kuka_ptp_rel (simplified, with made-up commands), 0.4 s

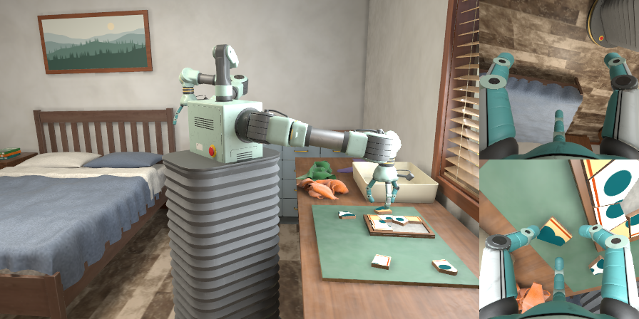R joints 76 53 -85 87 -129 100 12, 527 -365 62, 0 1 -100, -99 17 0, 70, tips 0 -43 147, 37 21 147, -37 22 147. L joints 110 23 67 110 26 121 91, 165 588 323, 0 0 -100, 0 -100 0, 142, tips 0 82 147, 71 -41 147, -71 -41 147. Torso joints 369. Base. Camera -708 -1206 584, 54 81 -23, 83 -56 -3

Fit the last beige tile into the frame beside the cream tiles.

R: PTP_REL {A1 -0.29, A2 -0.88, A3 0.11, A4 -1.14, A5 -0.05, A6 -0.16, A7 0.86}
R: GRIP(70.7)
